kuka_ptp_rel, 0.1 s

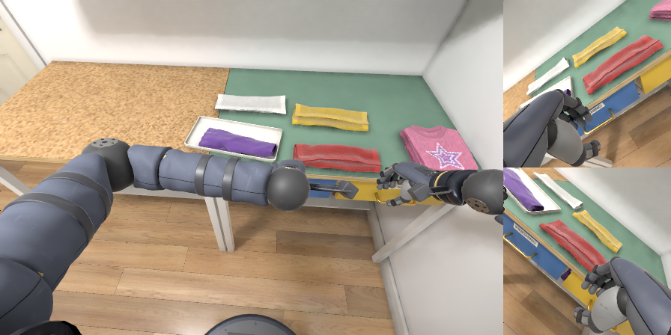R joints 19 75 -36 121 -129 46 -142, 474 -302 885, 5 12 -99, 98 20 7, 30, tips 15 25 124, 21 69 125, 4 69 125, -12 70 121, -27 72 109. L joints 67 13 -91 110 25 -90 96, 460 -73 885, 7 -11 -99, -100 4 -7, 31, tips 15 -24 124, 21 -69 125, 4 -69 126, -12 -70 121, -28 -72 110. Torso joints 697. Base. Head 5 52. Camera 122 6 1401, 62 5 -79, 9 -100 0

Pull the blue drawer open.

R: PTP_REL {A1 0.11, A2 -0.16, A3 -0.05, A4 -0.22, A5 0.12, A6 0.05, A7 -0.21}
L: PTP_REL {A1 0.00, A2 -0.03, A3 0.01, A4 -0.20, A5 0.06, A6 0.14, A7 -0.09}
L: GRIP(30.7)
SET_base({forward -4.2, left 0.0, turn_left 0.04})
